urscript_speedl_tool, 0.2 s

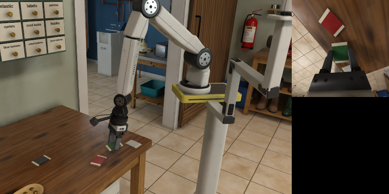R -103 568 925, -18 98 -5, -54 -5 84, 39. Camera 1401, 2 37 93, 100 -5 0

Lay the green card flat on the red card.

speedl(in_tool([0.078, -0.014, 0.011, 0.24, 0.05, -0.75]), a=5)
rq_move(142)
